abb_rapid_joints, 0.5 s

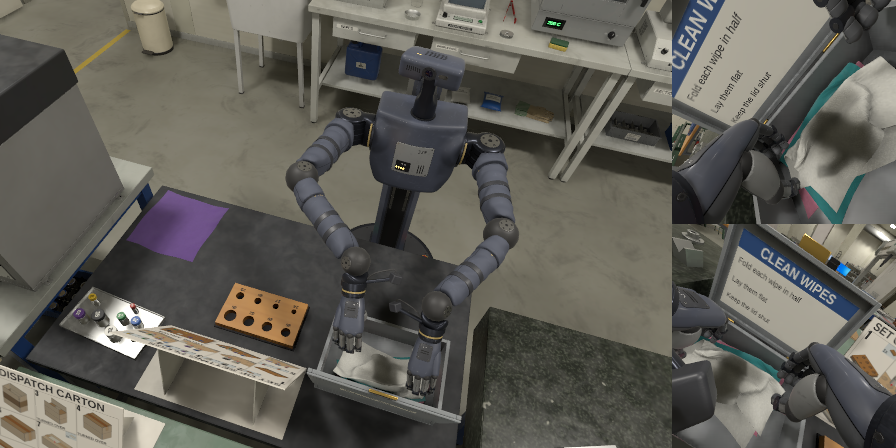R joints 98 17 -99 63 -108 53 -124, 743 -54 943, 8 16 -98, 100 1 8, 23, tips 15 28 124, 21 66 125, 4 66 125, -13 66 122, -27 68 109. L joints 88 12 -90 47 62 -59 29, 771 119 875, 3 17 -98, -99 17 0, 46, tips 15 -16 124, 21 -77 126, 4 -77 125, -13 -78 121, -28 -80 110. Torso joints 593. Base. Camera 1237 -67 2005, -63 -9 -77, -22 97 6
T_ROB_R: MoveAbsJ [97.7,17.2,-98.9,62.5,-108.0,53.3,-123.6], vmax, fine, tool0;
T_ROB_R: g_MoveTo 23.0;
T_ROB_R: Set_thumb [15.1,27.9,124.1];
T_ROB_R: Set_index [21.2,66.1,125.5];
T_ROB_R: Set_middle [4.4,65.6,125.0];
T_ROB_R: Set_ring [-12.8,66.3,121.7];
T_ROB_R: Set_little [-27.3,68.1,109.1];
T_ROB_L: MoveAbsJ [87.7,12.3,-90.0,46.6,62.4,-58.7,28.9], vmax, fine, tool0;
T_ROB_L: g_MoveTo 45.9;
T_ROB_L: Set_thumb [15.0,-16.3,124.3];
T_ROB_L: Set_index [20.7,-77.4,125.8];
T_ROB_L: Set_middle [3.6,-77.0,125.4];
T_ROB_L: Set_ring [-12.7,-77.5,121.5];
T_ROB_L: Set_little [-28.0,-79.6,109.7];
Set_torso [593.3];
Set_base [0.0,0.0,0.0];

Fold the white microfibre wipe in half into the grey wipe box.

T_ROB_R: MoveAbsJ [97.1,17.2,-99.2,62.4,-108.4,52.8,-123.3], vmax, fine, tool0;
T_ROB_R: g_MoveTo 23.2;
T_ROB_R: Set_thumb [14.9,27.9,124.0];
T_ROB_R: Set_index [21.0,66.6,125.6];
T_ROB_R: Set_middle [4.5,65.5,125.0];
T_ROB_R: Set_ring [-12.7,66.3,121.7];
T_ROB_R: Set_little [-27.7,67.5,109.0];
T_ROB_L: MoveAbsJ [86.4,14.4,-95.3,57.4,48.3,-57.0,47.6], vmax, fine, tool0;
T_ROB_L: g_MoveTo 48.4;
T_ROB_L: Set_thumb [15.1,-14.6,124.3];
T_ROB_L: Set_index [20.7,-79.1,125.8];
T_ROB_L: Set_middle [3.6,-78.5,125.4];
T_ROB_L: Set_ring [-12.7,-79.0,121.5];
T_ROB_L: Set_little [-27.9,-80.8,109.2];
Set_torso [599.9];
